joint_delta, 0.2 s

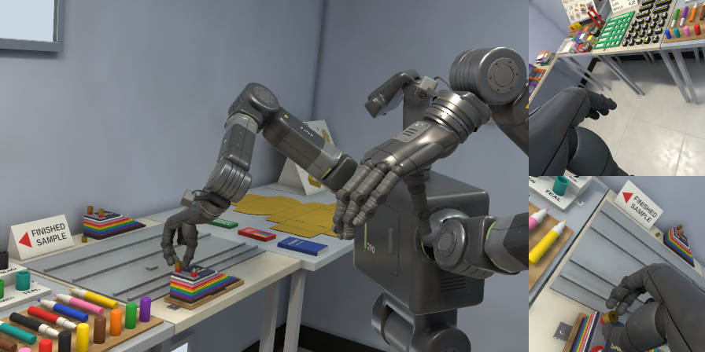R joints 133 18 -125 105 90 -86 131, 500 -133 92, 0 -1 -100, 59 -81 0, 17, tips 15 31 124, 24 63 126, 6 63 125, -10 40 66, -22 39 60. L joints 20 112 24 88 110 -89 7, 382 495 354, 0 0 -100, -100 0 0, 96, tips 15 12 123, 21 -106 124, 4 -106 125, -13 -107 122, -28 -104 102. Torso joints 212. Base. Camera 788 1195 556, -32 -93 -19, -95 31 10

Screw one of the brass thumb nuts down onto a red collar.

R517590497596375626301501t500500500i500500500m500500500r500499499l500500500 L500500500500499500500500
